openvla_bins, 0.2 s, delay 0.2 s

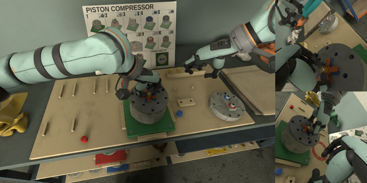R 176 -46 373, -1 62 78, -95 -25 19, 18, tips 14 18 90, 14 61 91, 5 37 63. L 34 9 409, -1 63 78, -92 30 -25, 3, tips 14 -28 90, 15 -49 92, 6 -37 58. Base. Head -1 37. Camera 460, 0 -63 -78

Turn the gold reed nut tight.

128 128 128 128 128 128 58 128 128 128 128 128 128 128 128 128 128 128 128 128 128 128 25 128 130 128 128 127 128 128 128 128 128 128 128 128 128
